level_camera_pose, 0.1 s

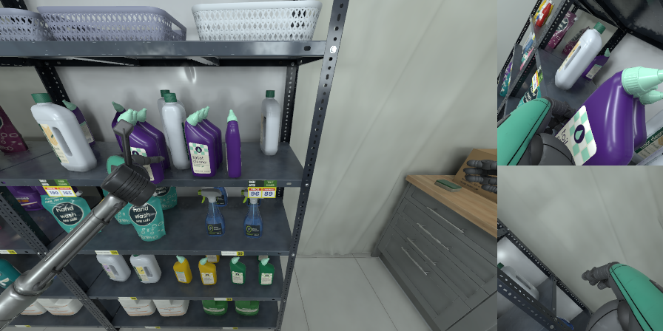R 400 149 232, -78 25 57, 59 -1 81, 96, tips 16 -18 120, 21 110 122, 4 111 123, -12 112 119, -28 109 99. L -308 206 442, 4 27 96, 100 1 -4, 79, tips 14 0 126, 20 -93 126, 4 -94 125, -13 -95 122, -28 -94 107. Base. Camera 299, 0 46 89, 100 0 0
R600537308422525557559499581096t500500500i500500500m500500500r500500500l500500500 L423552361504527596600501496079t500500500i500500500m500500500r500500500l500500500 B500500500

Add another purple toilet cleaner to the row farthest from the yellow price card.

Ri500503498l499501500 L423551360504527596600501496064t502477501i500515500m500507499r500505501
